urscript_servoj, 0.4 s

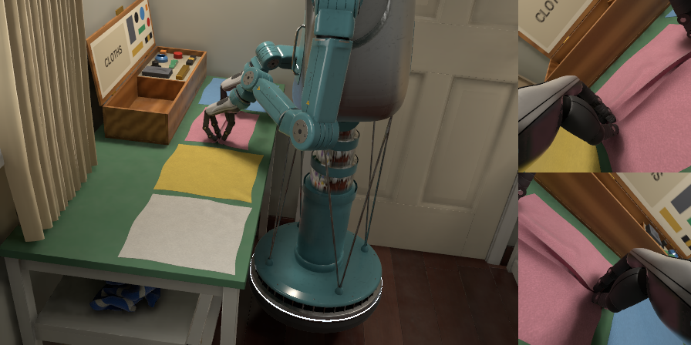R joints -4 14 -37 119 -21 -72 44, 353 -108 736, 2 0 -100, 100 -3 2, 0, tips 16 34 124, 22 47 125, 4 46 124. L joints 6 19 -49 116 -18 -75 52, 357 80 735, 2 0 -100, -100 4 -2, 4, tips 15 -27 124, 20 -42 122, 4 -51 124. Torso joints 301. Base. Camera 88 1511 1493, 8 -85 -52, -99 -14 7
servoj([-0.0681, 0.2509, -0.6518, 2.0725, -0.3711, -1.2642, 0.7603]) # right
rq_move(255) # right
set_thumb([0.016, 0.034, 0.124]) # right
set_index([0.022, 0.047, 0.125]) # right
set_middle([0.004, 0.046, 0.124]) # right
servoj([0.1026, 0.3371, -0.8585, 2.0256, -0.3179, -1.3163, 0.9075]) # left
rq_move(243) # left
set_thumb([0.015, -0.027, 0.124]) # left
set_index([0.020, -0.042, 0.122]) # left
set_middle([0.004, -0.051, 0.124]) # left
set_torso([0.301])
set_base([0.000, 0.000, 0.0000])

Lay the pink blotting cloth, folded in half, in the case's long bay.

servoj([-0.0699, 0.2483, -0.6515, 2.1134, -0.3691, -1.3017, 0.7435]) # right
set_thumb([0.016, 0.047, 0.120]) # right
set_index([0.020, 0.039, 0.121]) # right
set_middle([0.004, 0.043, 0.123]) # right
servoj([0.1055, 0.3368, -0.8518, 2.0698, -0.3085, -1.3596, 0.8878]) # left
rq_move(255) # left
set_thumb([0.016, -0.036, 0.121]) # left
set_index([0.020, -0.039, 0.122]) # left
set_middle([0.004, -0.049, 0.124]) # left
set_base([0.000, 0.000, 0.0002])
